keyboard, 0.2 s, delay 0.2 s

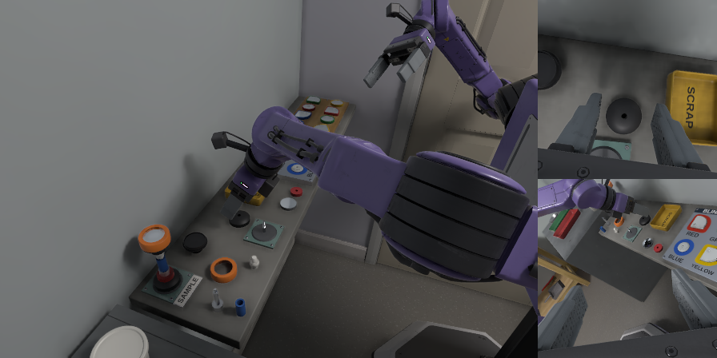R 262 283 768, -62 49 -61, -44 43 79, 94. L -75 469 554, -43 88 20, 42 0 91, 56. Base. Camera 518, -1 59 80, 100 1 0

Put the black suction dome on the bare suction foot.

L> a1 f5
